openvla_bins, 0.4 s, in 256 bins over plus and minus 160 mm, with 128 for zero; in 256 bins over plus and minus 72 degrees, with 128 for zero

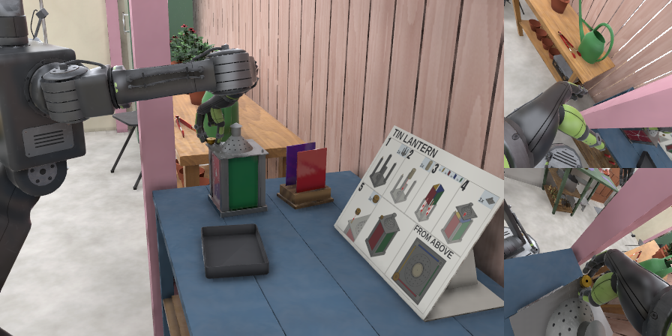R -114 -83 1507, 1 94 33, -81 -19 55, 31, tips 15 24 124, 24 70 125, 6 70 126, -10 40 63, -21 39 58. L -514 -286 1647, 79 57 -22, -25 -4 -97, 96, tips 15 12 123, 21 -106 124, 4 -106 125, -13 -107 122, -28 -104 102. Base. Camera 1427, 0 -94 -34

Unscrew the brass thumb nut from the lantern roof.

128 127 128 129 185 150 83 128 128 128 128 128 128 128 128 128 128 128 130 128 128 129 128 128 128 128 128 128 255 128 128 128 128 128 128 128 128 128 128 128 128 128 128 128 128 128 128
